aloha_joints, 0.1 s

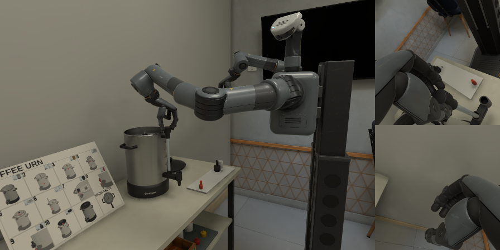R joints 113 128 -90 135 -97 83 -121, 400 -338 397, 1 -1 -100, 87 -50 1, 30, tips 16 23 124, 26 70 125, 6 70 125, -13 40 66. L joints 65 59 -42 86 121 -106 -81, 545 201 318, 1 0 -100, 64 77 0, 26, tips 18 -20 124, 25 -63 125, 6 -63 124, -14 -43 57. Torso joints 671. Base. Camera 115 1163 539, 33 -92 -20, -94 -33 -3
[1.143, 1.026, -0.736, 1.501, 2.111, -1.846, -1.418, 0.27, 0.018, -0.020, 0.124, 0.025, -0.063, 0.125, 0.006, -0.063, 0.124, -0.014, -0.043, 0.057, 1.968, 2.227, -1.576, 2.349, -1.691, 1.445, -2.117, 0.32, 0.016, 0.023, 0.124, 0.026, 0.070, 0.125, 0.006, 0.070, 0.125, -0.013, 0.040, 0.066, 0.671, 0.000, 0.000, 0.000]

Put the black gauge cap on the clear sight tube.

[1.127, 1.077, -0.741, 1.551, 2.118, -1.758, -1.317, 0.36, 0.017, -0.016, 0.123, 0.026, -0.071, 0.125, 0.006, -0.071, 0.124, -0.014, -0.042, 0.058, 1.970, 2.228, -1.574, 2.349, -1.689, 1.448, -2.117, 0.32, 0.017, 0.023, 0.123, 0.026, 0.070, 0.125, 0.006, 0.069, 0.125, -0.013, 0.040, 0.066, 0.671, 0.000, 0.000, 0.000]
